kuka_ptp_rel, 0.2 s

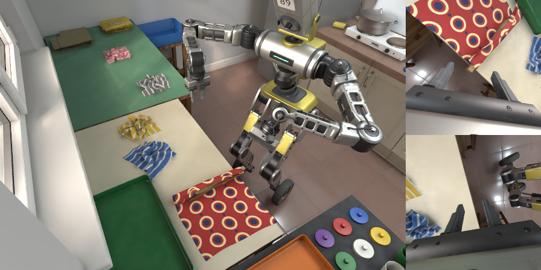R joints 92 62 -92 119 91 -89 -18, 380 -243 142, 0 0 -100, -97 26 0, 40. L joints 70 50 -74 119 56 -79 -95, 473 162 131, 47 -11 -88, 24 -94 25, 80. Torso joints 375. Base. Camera 1061 494 919, -49 -50 -72, -72 70 0

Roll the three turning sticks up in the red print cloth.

L: PTP_REL {A1 -0.91, A2 1.39, A3 -2.20, A4 3.69, A5 -6.30, A6 1.86, A7 -3.39}
